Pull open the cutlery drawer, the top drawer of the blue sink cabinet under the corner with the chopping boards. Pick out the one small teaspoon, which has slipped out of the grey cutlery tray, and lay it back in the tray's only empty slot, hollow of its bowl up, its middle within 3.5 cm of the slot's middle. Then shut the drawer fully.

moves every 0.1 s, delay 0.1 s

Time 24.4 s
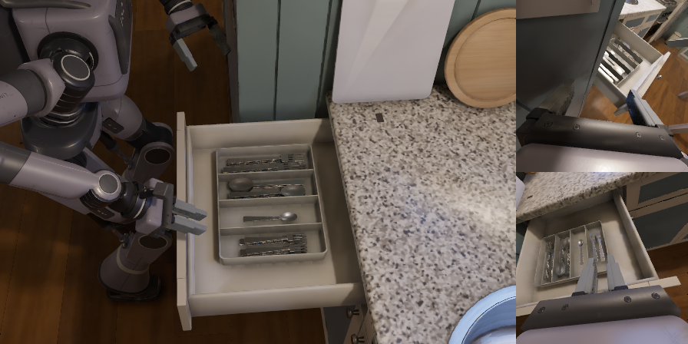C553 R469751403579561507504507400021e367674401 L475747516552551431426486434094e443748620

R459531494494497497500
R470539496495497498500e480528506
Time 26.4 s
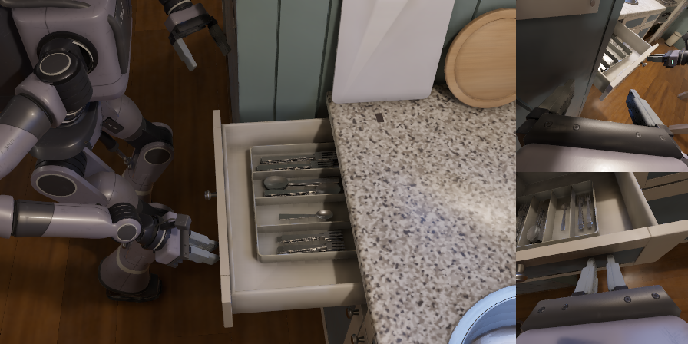C553 R486777404575566507509500400021e380711386 L475747516552551431426486434094e443748620

R553499504500500502500
R553499504
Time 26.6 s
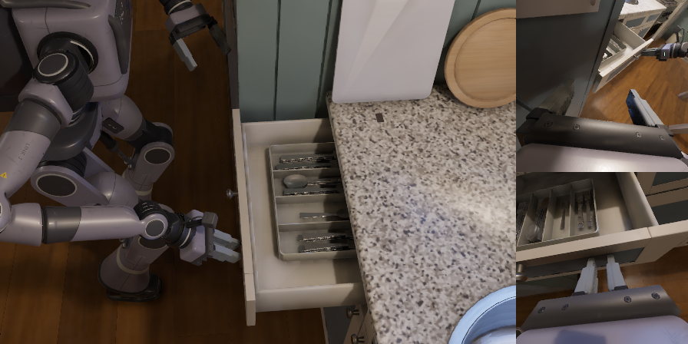C553 R497777405574567507509500400021e393712382 L475747516552551431426486434094e443748620

R552499503e560486491
R552499503499499499500e562481497
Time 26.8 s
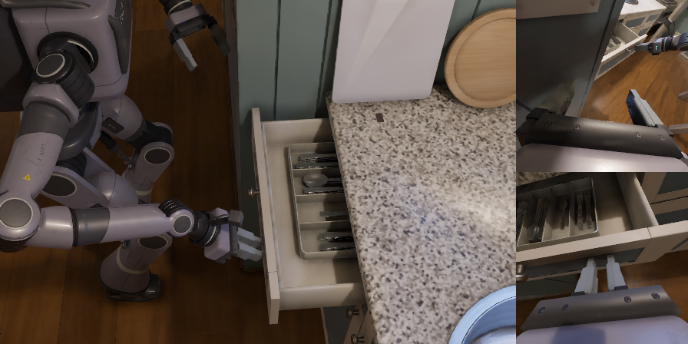C553 R506777405574567507509500400021e399711381 L475747516552551431426486434094e443748620

R553499504500499498500e559486503
R553499505501500497500e553494508 Le500501500
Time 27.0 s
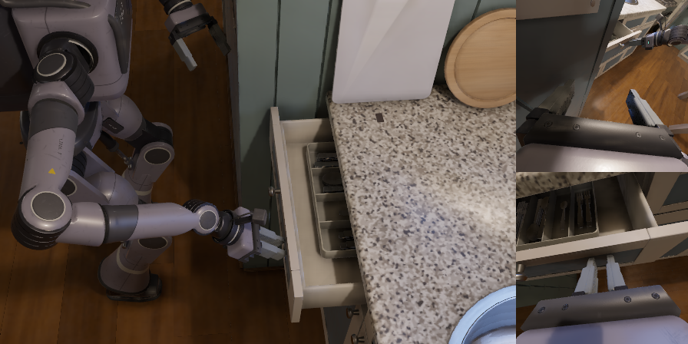C553 R518777406574567507509500400021e413707380 L475747516552551431426486434094e443748620

R552500505500500496500
R549500505500500496500
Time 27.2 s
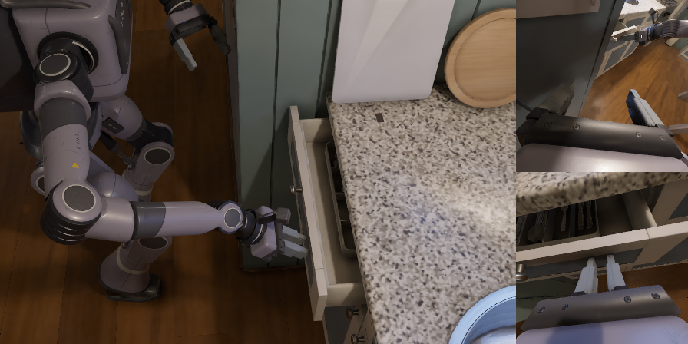C553 R529777407576565507509500400021e425705382 L475747516552551431426486434094e443748620

R543500505500500497500
R536500504
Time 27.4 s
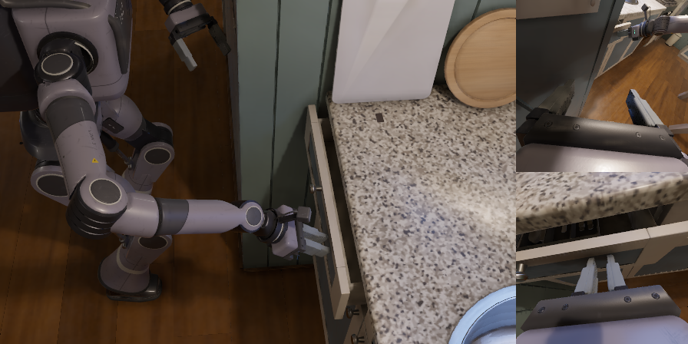C553 R542777408578562507509500400021e439706387 L475747516552551431426486434094e443748620

R527500502
R519500501
